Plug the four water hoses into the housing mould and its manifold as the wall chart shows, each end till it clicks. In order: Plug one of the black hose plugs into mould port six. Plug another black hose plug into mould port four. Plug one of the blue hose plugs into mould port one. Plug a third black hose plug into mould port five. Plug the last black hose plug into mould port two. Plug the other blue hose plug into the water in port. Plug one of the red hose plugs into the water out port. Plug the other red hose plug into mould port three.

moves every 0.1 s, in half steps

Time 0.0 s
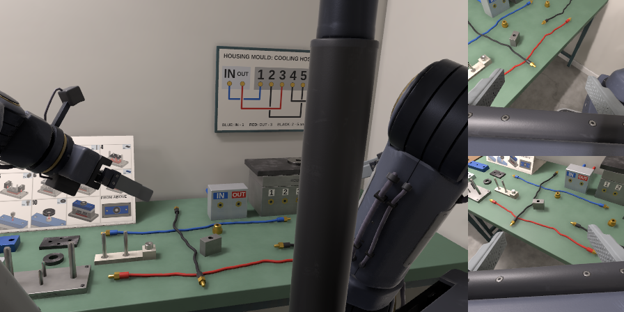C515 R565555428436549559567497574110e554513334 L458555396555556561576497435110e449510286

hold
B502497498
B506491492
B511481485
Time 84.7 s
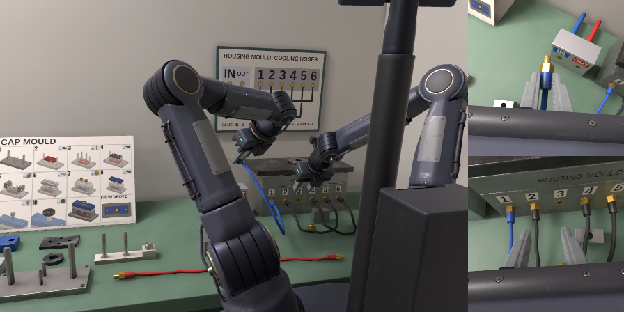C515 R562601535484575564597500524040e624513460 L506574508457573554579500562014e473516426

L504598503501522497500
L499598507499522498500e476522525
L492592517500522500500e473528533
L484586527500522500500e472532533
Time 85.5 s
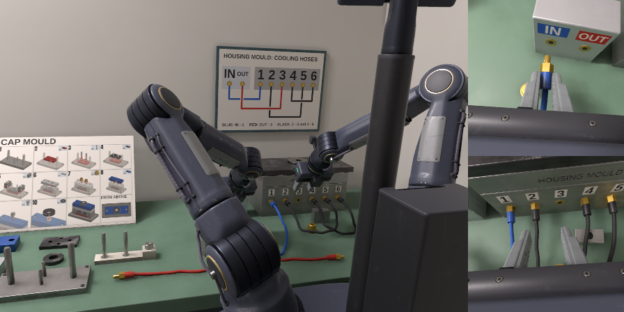C515 R561601535484575564597500524040e624513460 L500611521477573564594500533014e462528437

L487550537502518499500
L491540528500512500500
L494524520501506502500
L496516511
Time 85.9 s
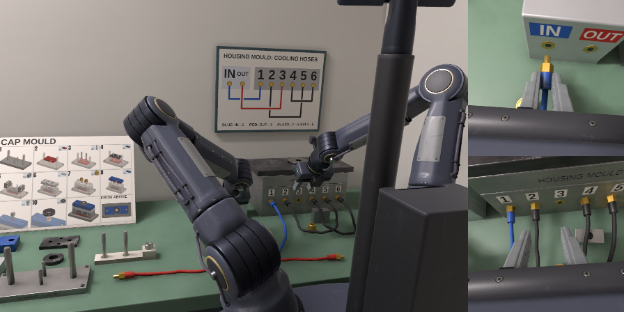C515 R561601535484575564597500524040e624513460 L498619527482573566597500525014e459535443

L498506505
hold
L501498497500502500500
hold
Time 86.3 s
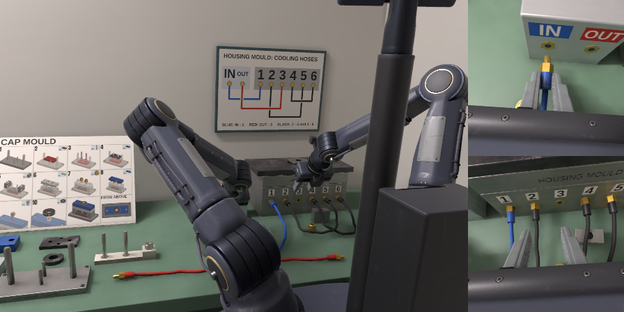C515 R561601535484575564597500524040e624513460 L498620527483573566597500525014e459536443

hold
L500498500
L499498503
L500498504
L498498505
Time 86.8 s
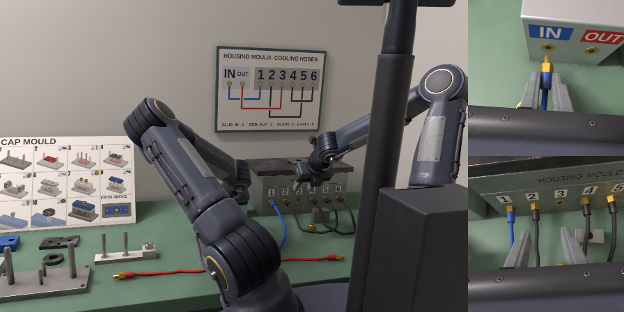C515 R561601535484575564597500524040e624513460 L497620528483573566597500525014e459536444

L499498507
L497498508
L497498508
L497498508
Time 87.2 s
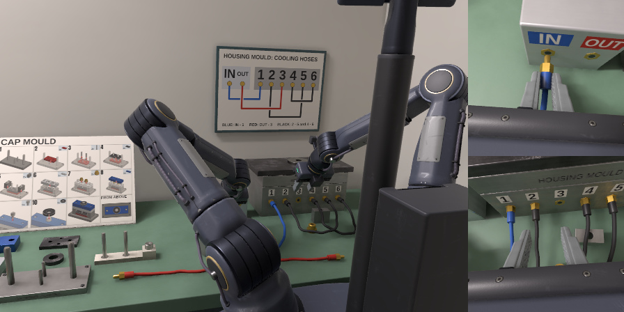C515 R561601535484575564597500524040e624513460 L497620530483573566597500525014e459536444

L500498509502500499500
L500498509
L497498508e496510506
L498498510e496510506
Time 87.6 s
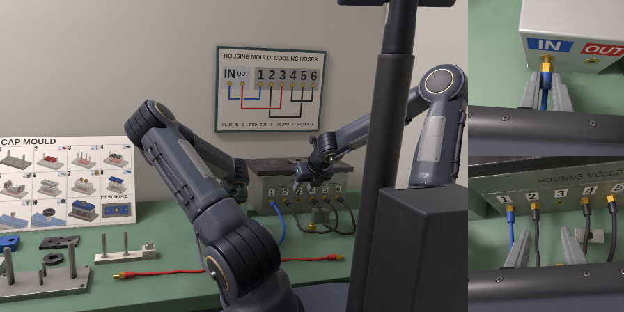C515 R561601535484575564597500524040e624513460 L496620532483573566597500525014e458537445

L497498512e499508507
L495498513
L497498512
L496498515
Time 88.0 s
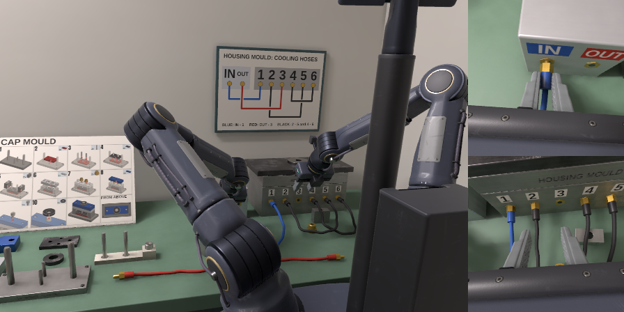C515 R561601534484575564597500524040e624513460 L496620533483573566597500525014e458538446

L496498520
L493498523
L493498523
L495498518503500501500
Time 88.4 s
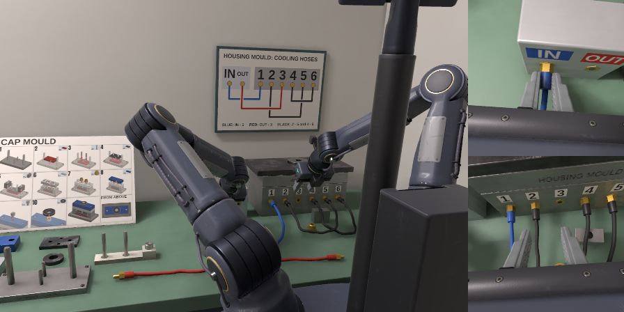C515 R561601534484575564597500524040e623513460 L496620534483574566597500525014e458539447

hold
L496498515
L496498511
L497498508
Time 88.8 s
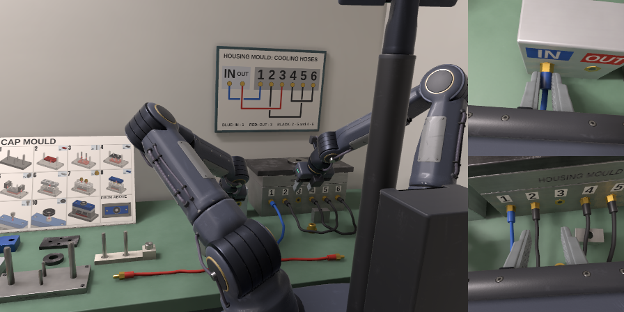C515 R561601534484575564597500524040e623513460 L496620534483574565597500525014e458539447

L499498503
L500498500
L501498497
hold
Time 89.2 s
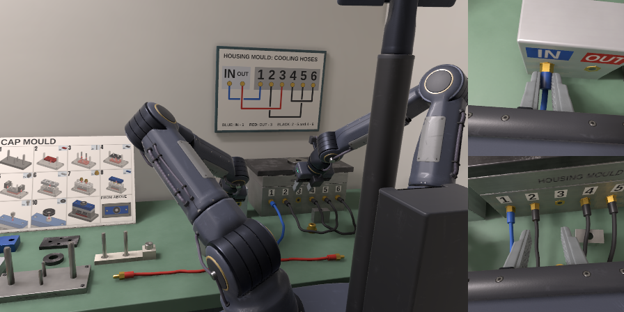C515 R561601535484575564597500524040e624513460 L496620534483573566597500525014e458538446

hold
L502498495
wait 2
L501498493
hold
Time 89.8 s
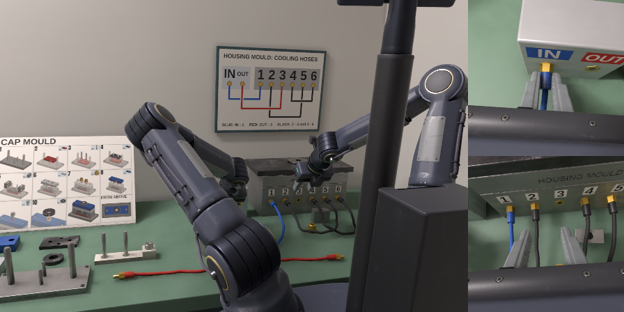C515 R561601535484575564597500524040e624513460 L496620534483573567597500525014e458538446

hold
L501498497
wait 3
L501498497
hold
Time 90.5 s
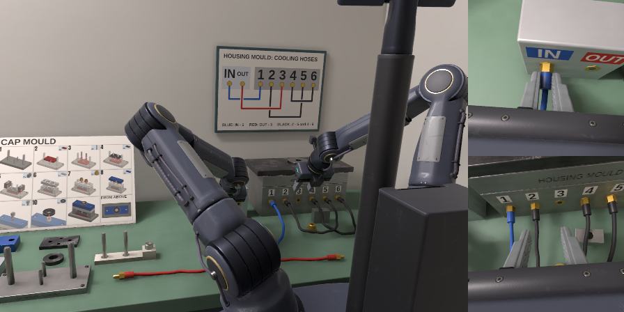C515 R561601535484575564597500524040e624513460 L496620534483573566597500525014e458538446

hold
hold
L501498497500500500516
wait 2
L500498500
hold
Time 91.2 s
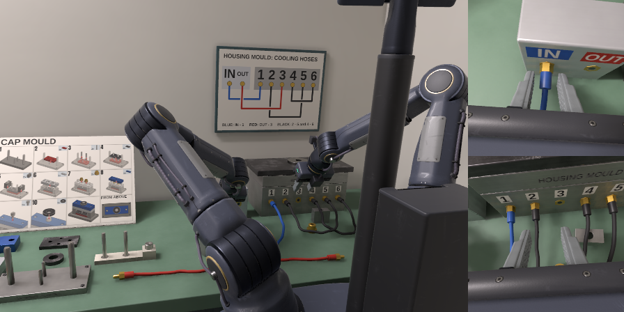C515 R561601535484575564597500524040e624513460 L496620534483573566597500525030e458538446

hold
hold
hold
R489500490500496500500 L502490490
R474500482500490500503 L504480480500500500503
